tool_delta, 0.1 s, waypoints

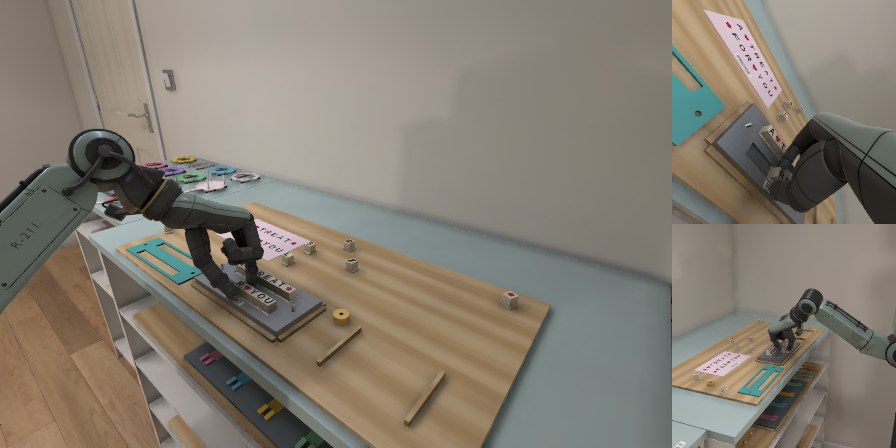R -161 316 496, 34 90 -27, 68 -3 73, 9, tips 19 36 149, 21 74 150, 8 53 84, -13 50 75. Base. Camera 1220, 0 40 92, 100 1 0

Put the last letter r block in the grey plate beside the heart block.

R501500501501501499507t501495500i499505499m500499504r500499504 B501500500
